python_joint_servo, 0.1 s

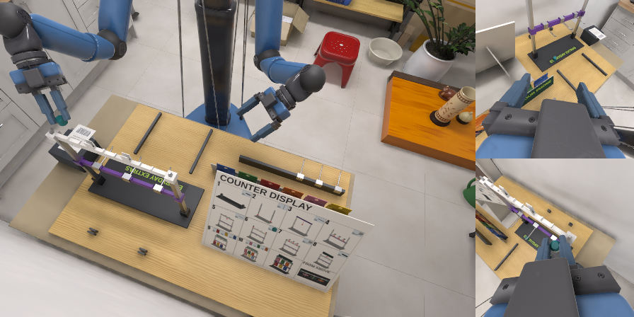R joints 13 33 108 33 -104 -30, 659 -226 1208, 59 41 -70, 58 -81 2, 21. L joints 28 9 118 59 -106 -56, 508 238 1112, 46 -69 -56, -83 -55 0, 94. Torso joints 762. Base. Camera 985 257 1763, -48 -4 -88, -18 98 5
right.servo_j([0.222, 0.578, 1.878, 0.571, -1.810, -0.527])
right.gripper.move(0.021)
left.servo_j([0.497, 0.161, 2.060, 1.036, -1.851, -0.974])
left.gripper.move(0.094)
torso.move(0.762)
base.move(0.000, 0.000, 0.000)

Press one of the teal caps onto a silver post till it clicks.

right.servo_j([0.234, 0.676, 1.774, 0.578, -1.815, -0.521])
right.gripper.move(0.000)
left.servo_j([0.498, 0.161, 2.061, 1.036, -1.852, -0.974])
